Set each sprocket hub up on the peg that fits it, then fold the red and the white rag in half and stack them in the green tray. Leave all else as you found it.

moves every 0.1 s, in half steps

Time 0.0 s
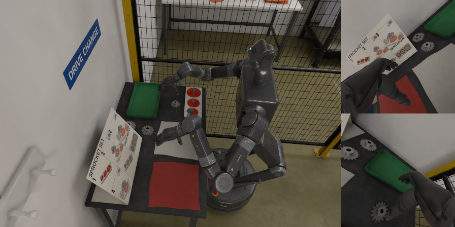C548 R499775540500600500401500516096t515488623i521606624m504606625r487607622l472604602e569771583 L501760430500600500599500484096t515512623i521394624m504394625r487393622l472396602e560759373

R502498501 L502498501
B501504503
B502513509
B504525517
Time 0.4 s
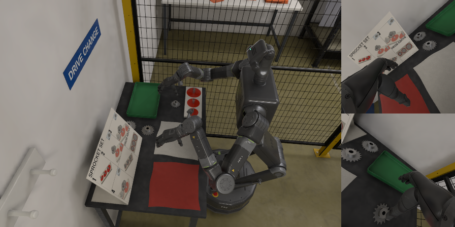C548 R498775536500600500401500514096t515488623i521606624m504606625r487607622l472604602e567771581 L501760425500600499599500486096t515512623i521394624m504394625r487393622l472396602e561759370

B506537526
B508546533
B509554537
B509557539
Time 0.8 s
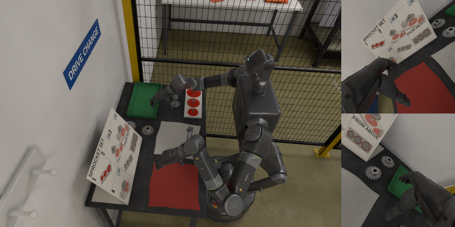C548 R487775503500600500400500504096t515488623i521606624m504606625r487607622l472604602e553771557 L501761393500600500600500495096t515512623i521394624m504394625r487393622l472396602e566759347

B508556539
B507552537
B507544531
B506537526
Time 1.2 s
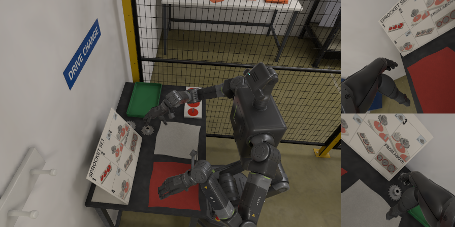C548 R480774468500600501400500494096t515488623i521606624m504606625r487607622l472604602e539771529 L506761360500600500600500506096t515512623i521394624m504394625r487393622l472396602e575759321

B504526518
B502513509
hold
hold
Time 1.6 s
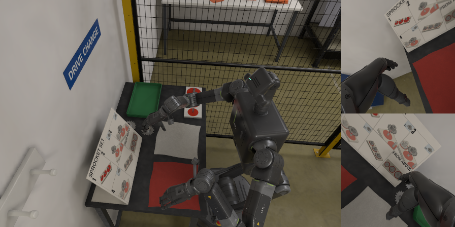C548 R479775461500600501400500492096t515488623i521606624m504606625r487607622l472604602e536771519 L507760353500600500600500508096t515512623i521394624m504394625r487393622l472396602e578759313

hold
hold
hold
hold
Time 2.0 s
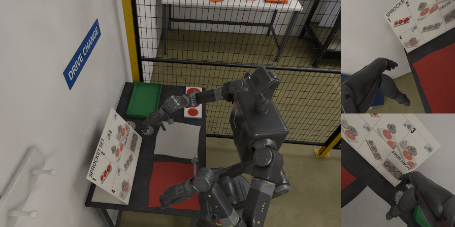C548 R479775460500600500400500492096t515488623i521606624m504606625r487607622l472604602e536771519 L507761353500600500600500508096t515512623i521394624m504394625r487393622l472396602e578759313

hold
hold
R476502520500504500500t500501500i500499500m500499500r500499500l500499500
R449506538500508500500t500506501i500494501m500493500r500493500l500495503
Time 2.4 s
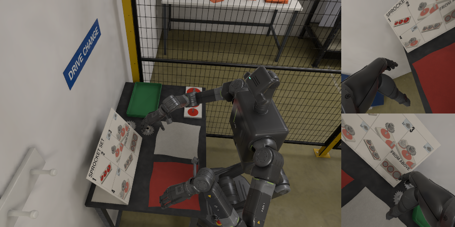C548 R475775463500600501400500493096t515489623i521604625m504606625r487606622l472603603e535771519 L507760353500600500600500508096t515512623i521394624m504394625r487393622l472396602e578759313

R426508554500512500500t500511501i500489501m500488500r500488500l500492504
R414510561498514500500t500515501i500486501m500488500r500488500
R408512564499514502500t500513500i500488500m500488500r500488500l501493503
R409512566500514502500t500505500i500498500m500498500r500494500l501494502
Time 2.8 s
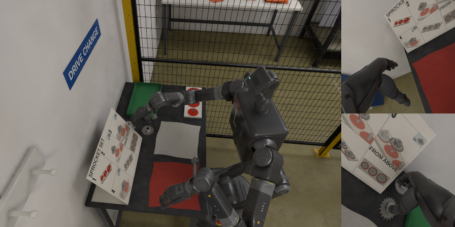C548 R457778475500600500400500503069t515505624i521589626m504590625r488590622l472594607e534767521 L507761353500600500600500508096t515512623i521394624m504394625r487393622l472396602e578759313

R408512564500516502500t500509500i500496500m500496500r500493500l500492503
R410512562500516502500t500504500i500498500r500498500l500494502
R417518558500514502500i500496500m500495500r500496500l500496501
R430526551499510502500i500497500m500495500r500498500
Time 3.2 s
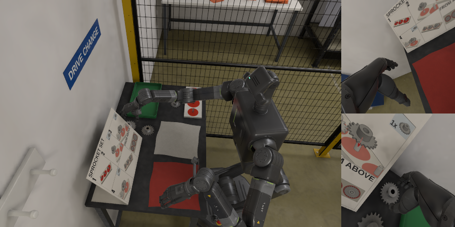C548 R439781487501600500401501513062t515509624i521586626m504587625r488586622l473587609e529761518 L507760353500600500600500508096t515512623i521394624m504394625r487393622l472396602e578759313

R454538533499508502500t500510500i500496500m500498500
R481544515t499500500i500499500m500498500
R497532503t500498500
hold
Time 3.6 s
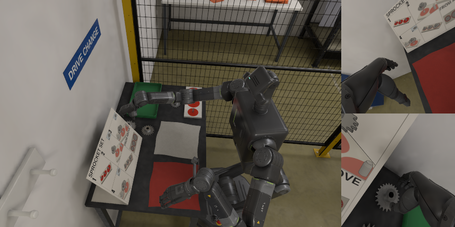C548 R434789490500600500401500515058t515511624i521585626m504585625r488585622l473587609e529762516 L507760353500600500600500508096t515512623i521394624m504394625r487393622l472396602e578759313

hold
hold
R502500501
R502502501
R500520498
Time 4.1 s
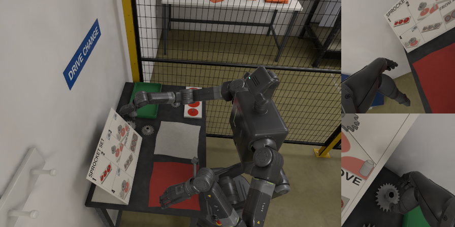C548 R434789490500600500401500515060t515510624i521585626m504585625r488585622l473587609e529762517 L507761353500600500600500508096t515512623i521394624m504394625r487393622l472396602e578759313

R499538496
R499546494
R499542494
R500528498
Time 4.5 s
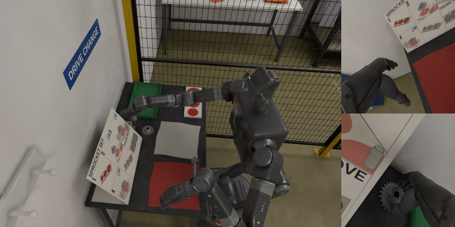C548 R434798489500600500401500515060t515510624i521585626m504585625r488585622l473587609e530765515 L507761353500600500600500508096t515512623i521394624m504394625r487393622l472396602e578759313

R502514500
R502504501
R502504500
R500504502
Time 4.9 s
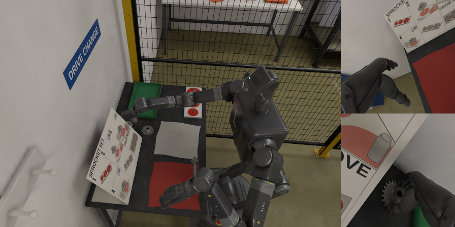C548 R434800489500600500401500515060t515510624i521585626m504584625r488585622l473587609e530766514 L507760353500600500600500508096t515512623i521394624m504394625r487393622l472396602e578759313

R502506501502500500500
R502508501
Ri500499500
hold
